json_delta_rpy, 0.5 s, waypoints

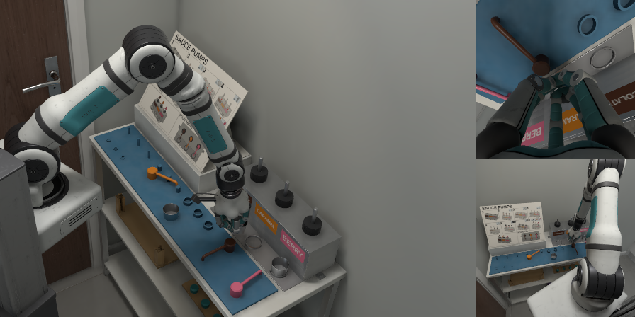R 469 -306 80, 13 -4 -99, 93 -34 14, 1, tips 0 -5 145, 9 -5 144, 6 9 148, -4 8 148, -8 -4 144. Base. Camera -564 -906 1330, 66 39 -64, 57 -82 9

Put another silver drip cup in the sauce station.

{"arm": {"position": {"x": 23.8, "y": -45.8, "z": -31.2}, "rotation": {"roll": -1.2, "pitch": -2.6, "yaw": 0.1}, "grip": 0.07, "thumb": {"thumb_x": 0.0, "thumb_y": 13.7, "thumb_z": -8.8}, "index": {"index_x": -16.8, "index_y": 7.9, "index_z": -12.0}, "middle": {"middle_x": -14.2, "middle_y": -20.5, "middle_z": -17.4}, "ring": {"ring_x": 14.6, "ring_y": -22.5, "ring_z": -18.7}, "little": {"little_x": 12.1, "little_y": 12.0, "little_z": -10.0}}, "base": {"forward": -0.1, "left": 0.2, "turn_left": 0.0}}
